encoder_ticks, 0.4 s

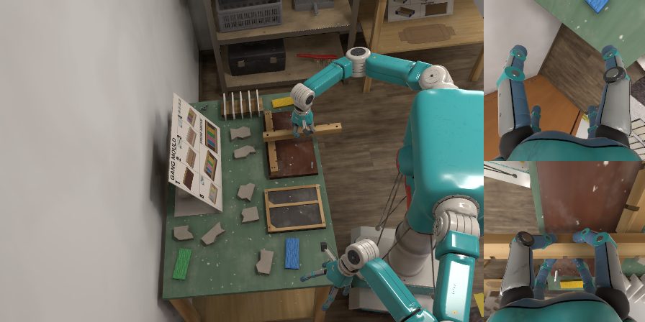R joints 65 48 -54 91 76 -96 84, 525 -236 74, 0 0 -100, 85 -53 0, 38, tips 0 -24 121, 26 0 121, 0 27 122, -27 0 122. L joints 14 89 -8 137 -115 85 -38, 400 423 147, 42 18 -89, 4 -98 -18, 126, tips 0 73 123, 73 0 123, 0 -73 123, -73 0 123. Torso joints 445. Base. Camera 440 882 1509, 18 -54 -82, -98 -16 -11
2784,2591,1430,3084,2917,953,3002,38,0,-24,121,26,0,121,0,27,122,-27,0,122,2202,3060,1961,3606,741,3015,1613,126,0,73,123,73,0,123,0,-73,123,-73,0,123,445,0,0,2048

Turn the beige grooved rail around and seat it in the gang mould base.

2799,2614,1397,3104,2940,976,2681,23,0,4,103,-14,0,93,0,-14,92,15,0,92,2203,3060,1960,3606,740,3016,1613,126,0,73,123,73,0,123,0,-73,123,-73,0,123,445,0,0,2048
